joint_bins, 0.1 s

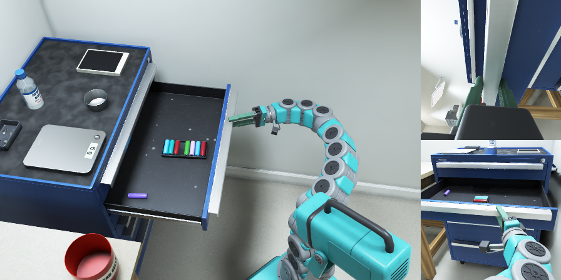R joints 13 7 27 19 40 31 -15, 579 -51 823, 36 93 0, 0 0 -100, 24. Torso joints 174. Camera -169 590 1926, 51 -37 -78, -59 -81 0

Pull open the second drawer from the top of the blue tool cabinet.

131 128 128 128 127 129 127 28 129
